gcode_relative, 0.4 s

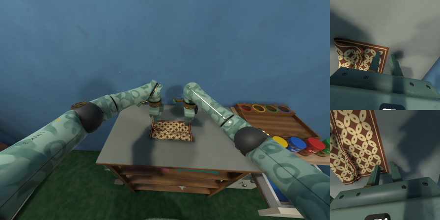R 600 -100 155, -2 0 -100, 100 -3 -2, 29. L 605 77 155, -2 -1 -100, 100 -3 -2, 27. Base. Camera 173 4 653, 72 4 -70, 5 -100 0

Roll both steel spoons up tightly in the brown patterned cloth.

T1 G91 G1 X-0.8 Y-0.1 Z2.9 A0.0 B0.0 C0.0 S28.9
T2 G91 G1 X0.1 Y0.0 Z3.0 A0.0 B0.0 C0.0 S26.8
